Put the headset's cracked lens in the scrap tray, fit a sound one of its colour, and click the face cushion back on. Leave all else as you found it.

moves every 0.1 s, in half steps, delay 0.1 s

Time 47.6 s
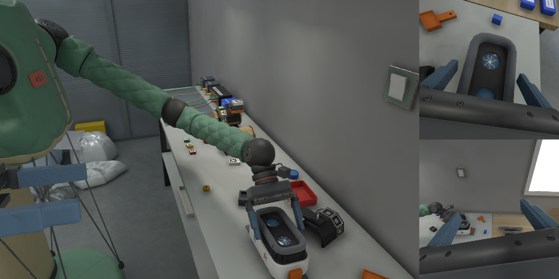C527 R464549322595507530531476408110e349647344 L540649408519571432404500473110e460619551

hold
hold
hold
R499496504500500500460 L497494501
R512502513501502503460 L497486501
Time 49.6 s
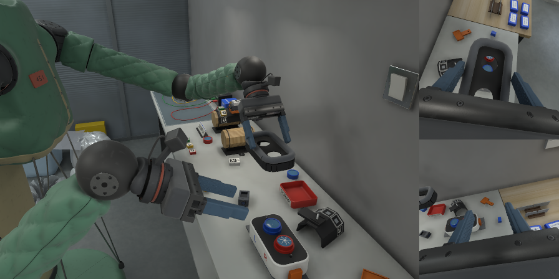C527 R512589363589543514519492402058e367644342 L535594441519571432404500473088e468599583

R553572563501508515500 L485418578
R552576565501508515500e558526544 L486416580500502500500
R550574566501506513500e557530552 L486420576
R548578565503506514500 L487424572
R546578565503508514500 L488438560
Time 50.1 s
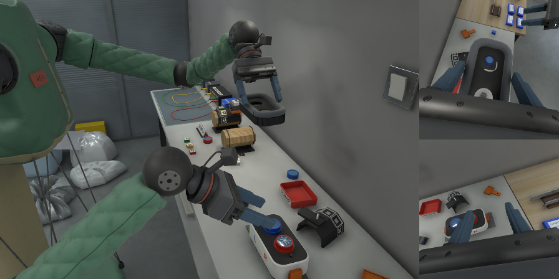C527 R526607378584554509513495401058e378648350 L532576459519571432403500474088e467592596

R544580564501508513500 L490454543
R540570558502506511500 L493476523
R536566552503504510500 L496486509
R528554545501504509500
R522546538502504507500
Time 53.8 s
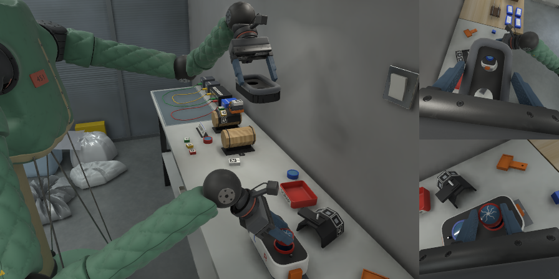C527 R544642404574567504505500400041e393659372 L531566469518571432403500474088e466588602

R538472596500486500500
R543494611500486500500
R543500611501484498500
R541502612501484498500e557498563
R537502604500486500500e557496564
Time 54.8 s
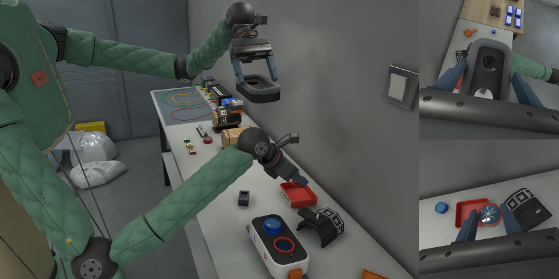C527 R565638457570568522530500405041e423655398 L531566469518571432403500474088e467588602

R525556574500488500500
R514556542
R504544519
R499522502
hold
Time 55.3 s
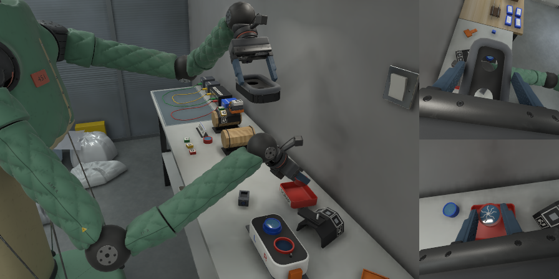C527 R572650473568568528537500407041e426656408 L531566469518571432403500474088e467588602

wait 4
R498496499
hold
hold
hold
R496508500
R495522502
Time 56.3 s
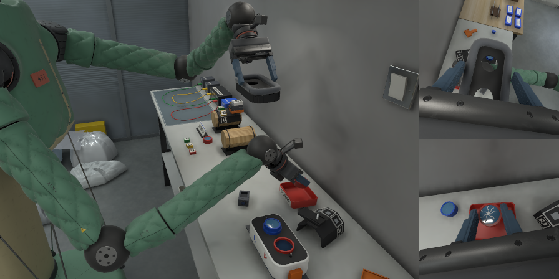C527 R572651473568567528537500407041e426656407 L531566469518571432403500474088e467588602

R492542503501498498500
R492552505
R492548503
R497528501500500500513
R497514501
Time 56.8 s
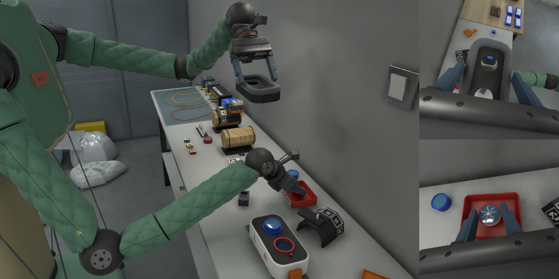C527 R570661473569567528538500407041e422659407 L531566469518571432403500474088e467588602

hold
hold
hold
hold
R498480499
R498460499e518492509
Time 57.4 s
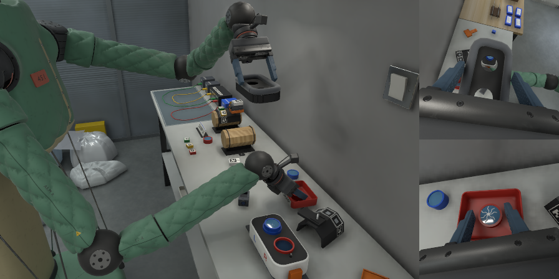C527 R570664473569567528538500407054e421659407 L531566469518571432403500474088e467588602

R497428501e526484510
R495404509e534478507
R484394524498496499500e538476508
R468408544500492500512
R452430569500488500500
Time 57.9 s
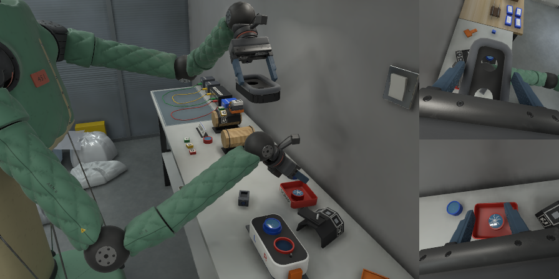C527 R568643476568567529540500408054e427656408 L531566469518571432403500474088e467588602

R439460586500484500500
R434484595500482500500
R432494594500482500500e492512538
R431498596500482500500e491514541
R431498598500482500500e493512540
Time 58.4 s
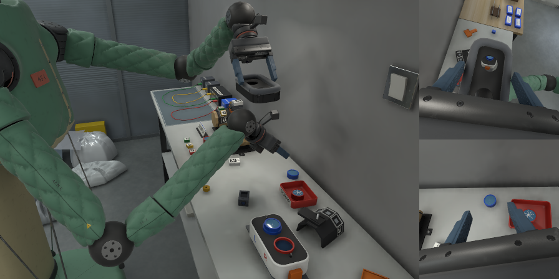C527 R554636497564567538551500414066e426657413 L531566469518571432403500474088e467588602

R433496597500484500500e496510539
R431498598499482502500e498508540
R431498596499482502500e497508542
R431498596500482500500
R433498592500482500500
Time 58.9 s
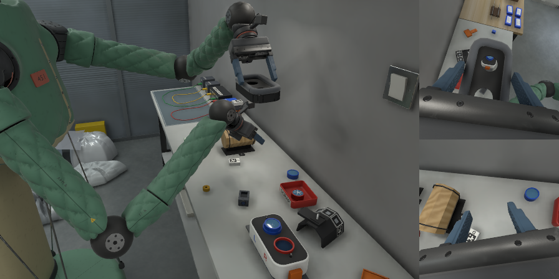C527 R536636523557568547564500423066e424661423 L531566469518571432403500474088e467588602

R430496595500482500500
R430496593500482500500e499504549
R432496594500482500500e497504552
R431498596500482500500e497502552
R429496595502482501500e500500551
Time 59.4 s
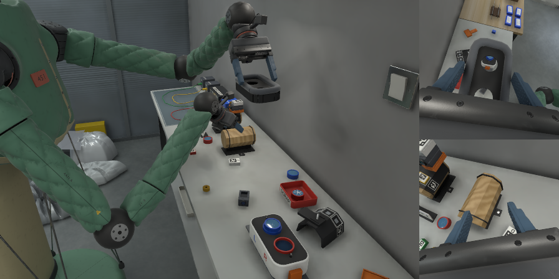C527 R518636548549568555576499434066e422663434 L531566469518571432403500474088e467588602

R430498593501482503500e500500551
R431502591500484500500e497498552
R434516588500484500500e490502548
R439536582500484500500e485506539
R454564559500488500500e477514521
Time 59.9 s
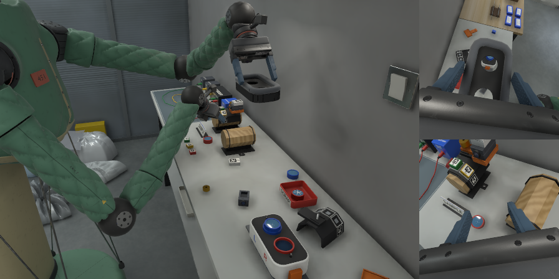C527 R501638573539568562585499447066e420663448 L531566469518571432403500474088e467588602

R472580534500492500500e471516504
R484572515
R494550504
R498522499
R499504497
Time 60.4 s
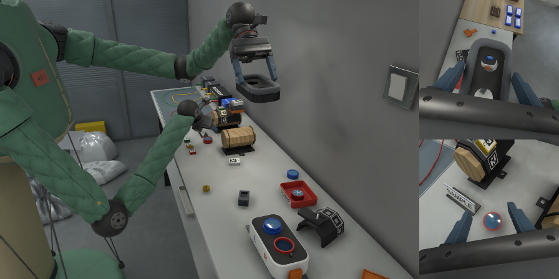C527 R494655583535568564588499452066e413667449 L531566469518571432403500474088e467588602

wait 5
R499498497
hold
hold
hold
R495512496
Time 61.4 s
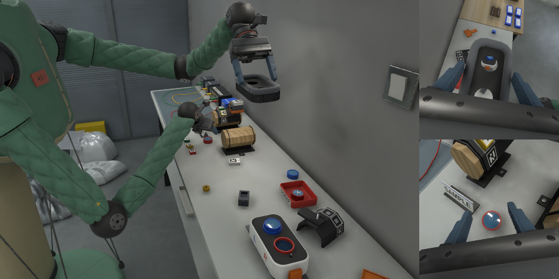C527 R494656582535568564588499452066e413667449 L531566469518571432403500474088e467588602

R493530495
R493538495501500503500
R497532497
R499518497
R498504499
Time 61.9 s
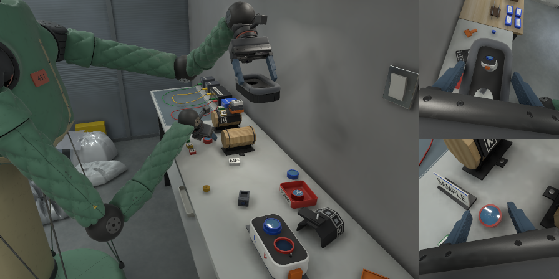C527 R493664582534568564588501452066e410669447 L531566469518571432403500474088e467588602

hold
R498496499500500500471
hold
hold
hold
R499494497501500498493
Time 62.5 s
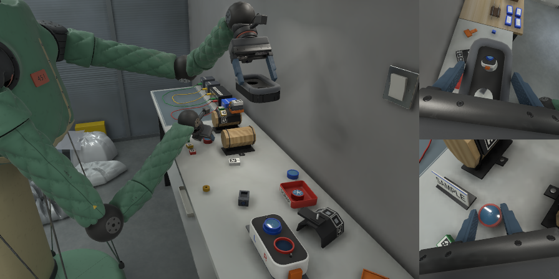C527 R493665582534568564588501453042e410669447 L531566469518571432403500474088e467588602

R499480497
R498462499
R498432499e523486517
R498408493500502500500e531482520
R503396475500504500500e536480512
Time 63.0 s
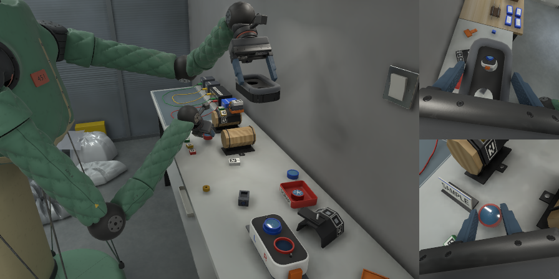C527 R493657582535568565588500452041e412668448 L531566469518571432403500474088e467588602

R511402455500506500500e535480498
R519426428500512500500
R525456407500516500500
R530476394500518500500
R530490392500518500500e490506441
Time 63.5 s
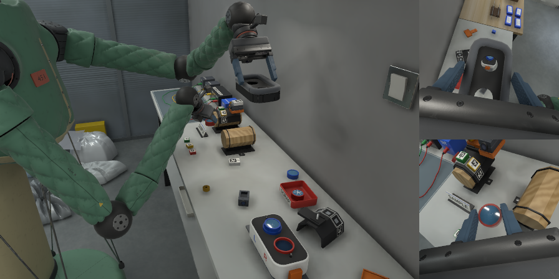C527 R497637567540568561584500445041e418665444 L531566469518571432403500474088e467588602

R529496389500518500500e484508440
R529498389500518500500e485508439
R530498387498518499500e486504437
R531498390498518499500e485502439
R529498391500518500500e484500440
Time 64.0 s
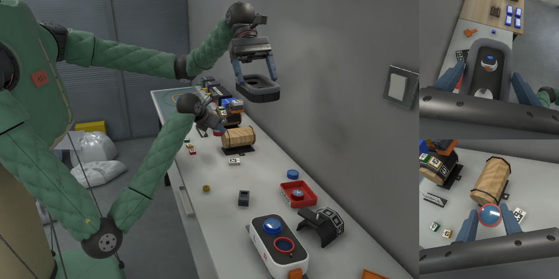C527 R506636538549568554574500432041e413667427 L531566469518571432403500474088e467588602

R529498389500518500500e484500440
R529496389500518500500e485498443
R531498392500520500500e485498445
R529498391500520500500e484496447
R530496387498518499500e486494447
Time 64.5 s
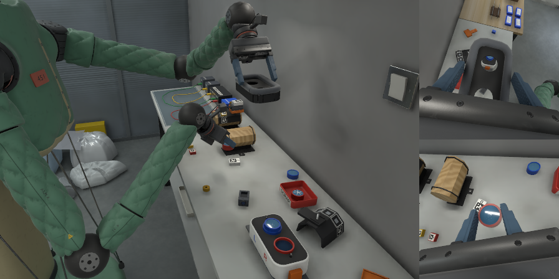C527 R514636509557568545561501421041e408668411 L531566469518571432403500474088e467588602

R529496389498518499500
R529498389500518500500
R529498391500518500500
R529498389500520500500
R529498389500520500500e487492461
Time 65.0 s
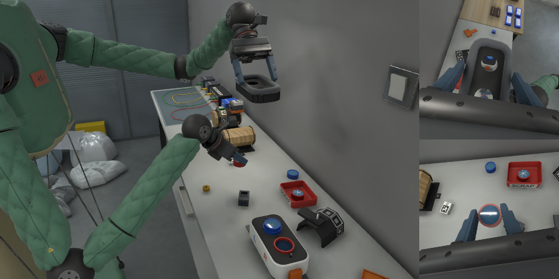C527 R522636480564569535547501412041e403666396 L531566469518571432403500474088e467588602

R528498393498518499500e488492465
R529496389498518499500e489490462
R529496389498518499500e491486462
R527496390500518500500e494488466 Le500510489
R528496388500520500500
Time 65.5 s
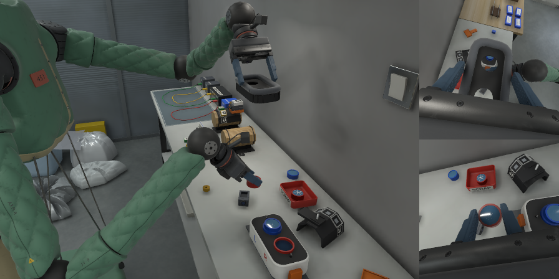C527 R531636450569569524532501405041e399663384 L531566469518571432403500474088e467588602

R528498393500520500500
R529496391498518499500
R526498392498518499500
R525500394498518499500e499488480
R524518404500518500500
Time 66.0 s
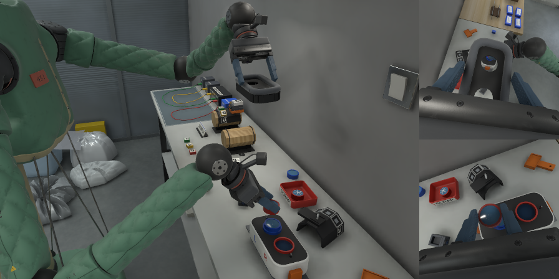C527 R539636420572569511515500401041e396659374 L531566469518571432403500474088e466589602

R520536420500514500500
R510542450498508499500
R504536478498504499500
R499520497
hold
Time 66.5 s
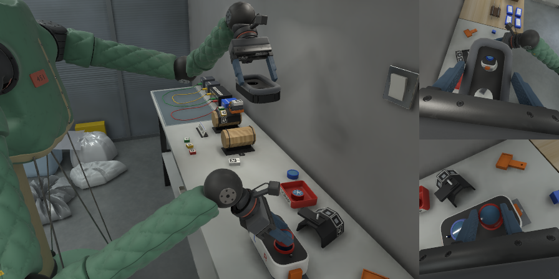C527 R543645402573569504505500400041e392659371 L531566469518571432403500474088e466588602

hold
hold
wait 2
R499496504
R498496506
hold
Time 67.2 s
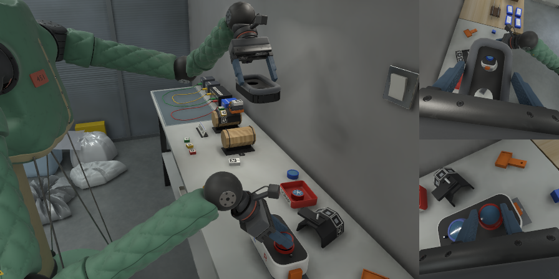C527 R543646402573569504505500400041e392659371 L531566469518571432403500474088e466588602

hold
hold
R499498502
R499502504
R499506504
R499508502
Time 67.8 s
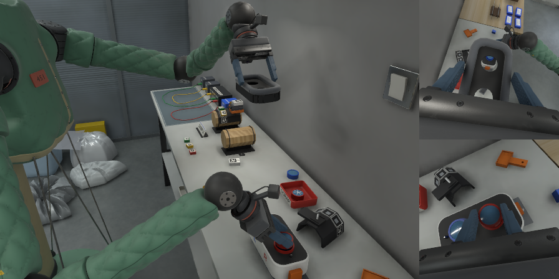C527 R543647403573569504505500400041e392659371 L531566469518571432403500474088e466588602

R497508501
R497508501500500500513
R497506501
hold
hold
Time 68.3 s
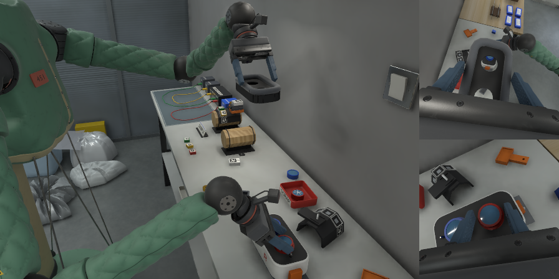C527 R543649403573569504505500400054e390660372 L531566469518571432403500474088e466588602

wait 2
R497482501 L498508489
R497464501 L502524473
R491438495e525490497 L504540456
R480420486501500498540 L508552445
R461422468500500500540 L507562436
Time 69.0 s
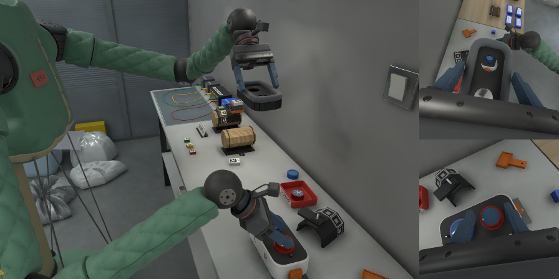C527 R543643402573569504505500400054e392659371 L532571463518571432403500474088e467591598

R444432451500500500540 L508566428
R434440443500500500539 L506566427
R432442442 L507570426
R434446443e464482460 L508570428
R439450447 L510568429
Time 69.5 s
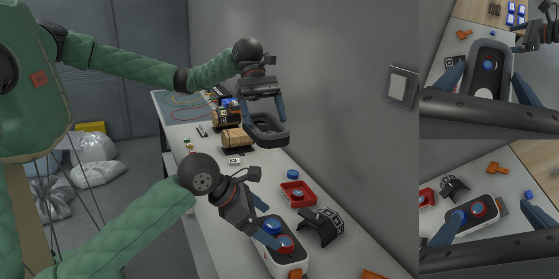C527 R529626390573568504505500400110e385653358 L534590444518571432403500474088e468598584

R453460461 L511568427500498500500
R469474475 L509570426
R485486490 L508568428
L508568428
L509570433
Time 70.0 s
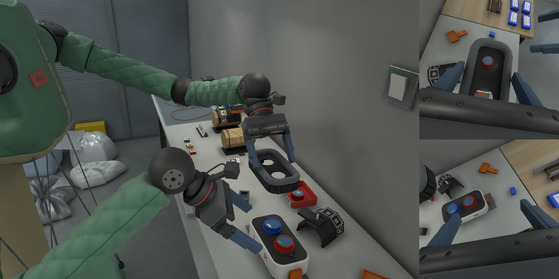C527 R519617380573568504505501400110e377650352 L537609424518571432403500474088e468605567

L506574438498498499500e485532426
L505580453
L501582468
L501564485
L498542495
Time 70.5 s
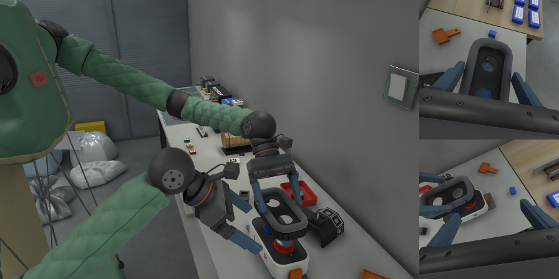C527 R518617380573569504505500400110e378650352 L540631408519571432404500473088e464612553

L497518503
hold
hold
hold
hold
hold
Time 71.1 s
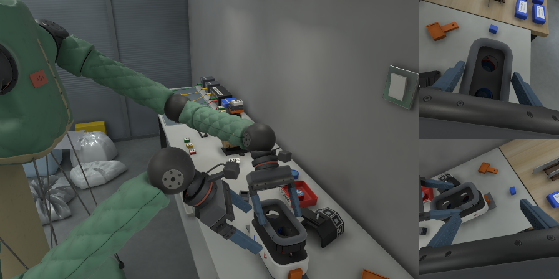C527 R518617380573569504505500400110e378650352 L540637408519571432404500473088e463615552

L499494502
hold
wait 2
L497506501
L499516504
L499522504
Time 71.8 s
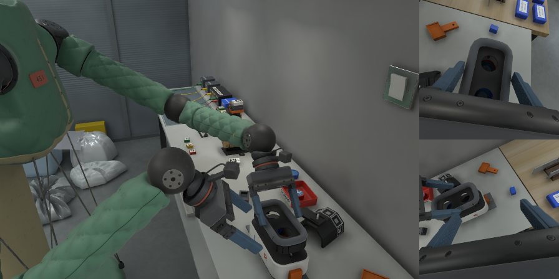C527 R518617380573569504505500400110e378650352 L540638408519571432404500473088e463615552

L497522503
L497520501
L497520501
L497518501
L497522503
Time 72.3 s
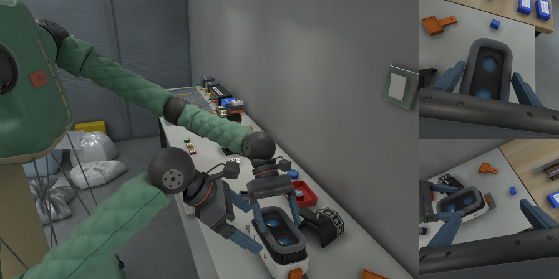C527 R518617380573569504505500400110e378650352 L540644408518570431404499473088e461617552

L497528503503500497500
L497534503
L497536503
L497532503
L497520503
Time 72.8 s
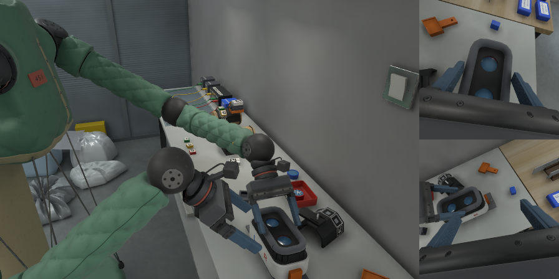C527 R518617380573569504505500400110e378650352 L540645408520569430404500473088e460619552

L497508503
L497504503
hold
hold
hold
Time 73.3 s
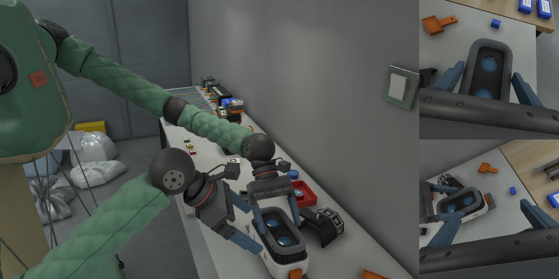C527 R519618380573569504505500400110e378650352 L540645408519570431404500473088e461618552

L497496503
L497490503
L497488503
hold
hold
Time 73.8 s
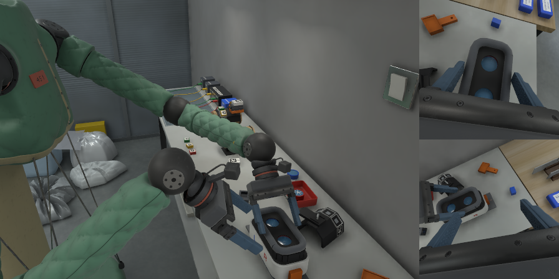C527 R519618380573569504505500400110e378650352 L540645408519571432404500473088e461617552

L497490503498500499522
hold
L497478503
L497468503
L497444503
L496424509e515474493
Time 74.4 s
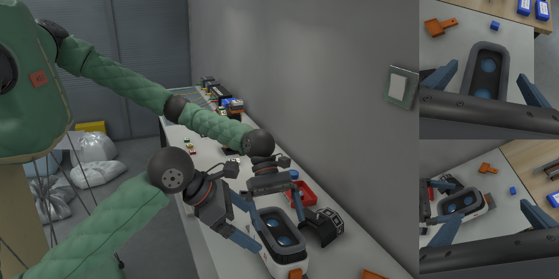C527 R518617380573569504505500400110e378650352 L540641408519570432404500473110e462616552

L491414529e514474514
L483416551e512480537
L479430571
L476450579
L481468566
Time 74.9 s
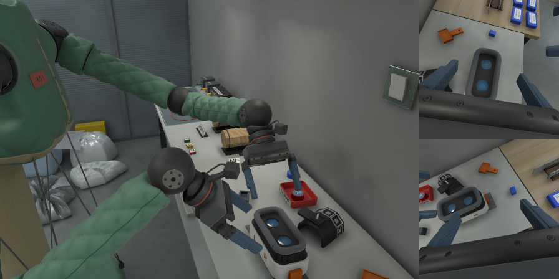C527 R518617380573569504505500400110e378650352 L537621417519571432404500473110e465610562

L486478542
L491490518
L496496505
hold
hold
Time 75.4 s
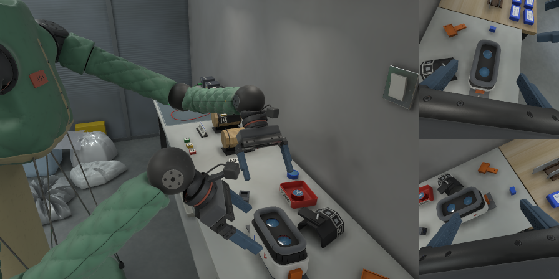C527 R518617380573569504505501400110e377650352 L534617427519571432404500473110e465610571

hold
hold
hold
hold
hold
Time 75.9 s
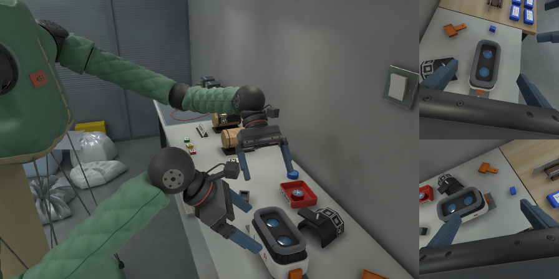C527 R519617380573569504505500400110e378650352 L535617427519571432404500473110e465610571

hold
hold
hold
hold
hold
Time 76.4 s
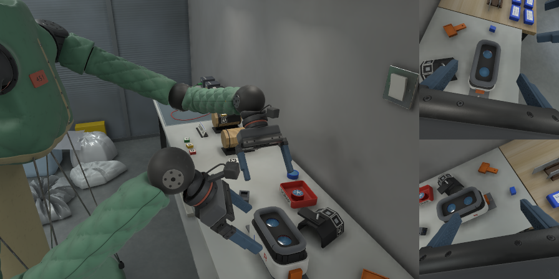C527 R519617380573569504505500400110e377650352 L535617427519571432404500473110e465610571

done
